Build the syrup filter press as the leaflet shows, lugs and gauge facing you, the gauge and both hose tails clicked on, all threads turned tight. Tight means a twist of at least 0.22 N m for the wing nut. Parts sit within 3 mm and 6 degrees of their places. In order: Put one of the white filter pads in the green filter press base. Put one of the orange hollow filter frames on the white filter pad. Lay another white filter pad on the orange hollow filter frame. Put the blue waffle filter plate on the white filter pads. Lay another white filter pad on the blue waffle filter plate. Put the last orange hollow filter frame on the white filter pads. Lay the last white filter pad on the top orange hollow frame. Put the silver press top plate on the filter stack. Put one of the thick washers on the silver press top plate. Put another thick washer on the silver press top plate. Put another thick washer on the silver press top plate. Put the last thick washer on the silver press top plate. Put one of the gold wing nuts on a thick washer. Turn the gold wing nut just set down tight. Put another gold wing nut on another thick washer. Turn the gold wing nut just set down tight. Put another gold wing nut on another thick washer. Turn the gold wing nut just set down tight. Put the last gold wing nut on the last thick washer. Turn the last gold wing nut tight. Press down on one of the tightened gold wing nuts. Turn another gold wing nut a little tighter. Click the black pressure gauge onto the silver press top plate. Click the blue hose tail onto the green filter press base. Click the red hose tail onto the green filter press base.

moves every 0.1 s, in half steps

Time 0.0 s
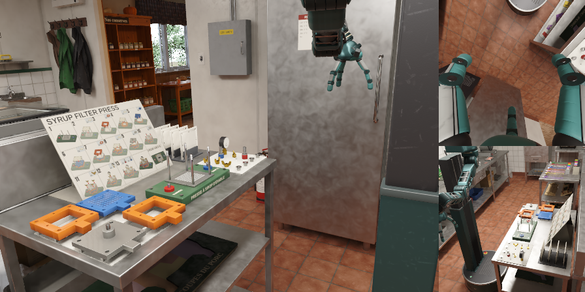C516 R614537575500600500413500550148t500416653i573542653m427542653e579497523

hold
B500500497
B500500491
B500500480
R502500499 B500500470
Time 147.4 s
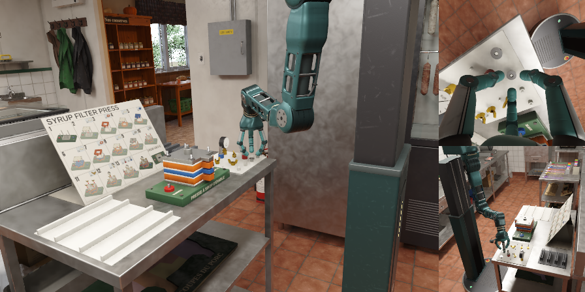C516 R524598573500600500498500400033t500476652i522513652m479512652e549549495

R498514501
R498522501501500502500
R497526499
R499522498
R500514500
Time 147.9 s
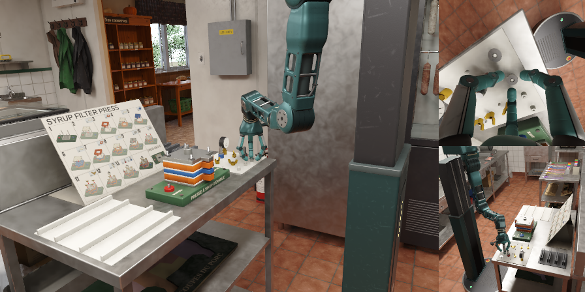C516 R523603573500600500498500400033t500476652i522513652m479512652e550549494

hold
hold
hold
R500500500t500504500i496498500m503498500
R500502500
Ri496498500m503498500
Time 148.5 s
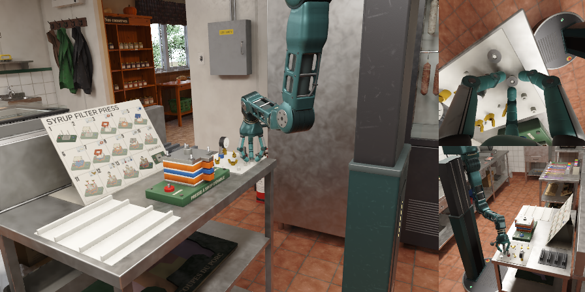C516 R523604573500600500498500400027t500479652i519511652m481511652e550549494

Rt500504500i496498500m504498500
Rt500504500i496498500
Ri496498500m504498500
Rt500504500i496497500m504498500
R500498500t500502500i499500500m504498500
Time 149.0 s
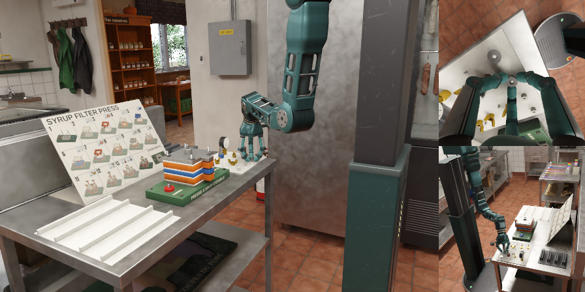C516 R523604573500600500498500400019t500483652i515509653m484509653e550549494

R499490498t500502499i496498498m503498498
R495480496500498500500t500505497i492495495m507496496
R486464483500494500500t500508496i488493493m510494494
R473448468498490501500i489494494
R452438448498484501500i490494495
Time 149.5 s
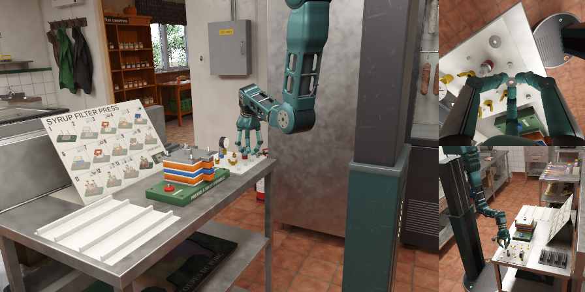C516 R519595568499600500503500400017t500484652i514508652m485509652e550549493

R430434434497478499500
R412434429497474499500
R402434432496472501500
R398436437497470502500
R395438439497470502500
